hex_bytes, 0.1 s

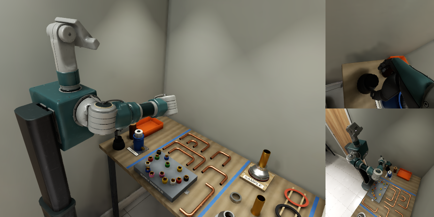R -249 760 1073, 1 100 -2, -1 2 100, 66, tips 15 6 124, 24 88 126, 6 87 126, -10 40 66, -21 39 60. Base. Camera 1711, 2 47 88, 100 -5 0

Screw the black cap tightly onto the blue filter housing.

8008008008008008004F8800800800800800800800800800800800800800800800800800800
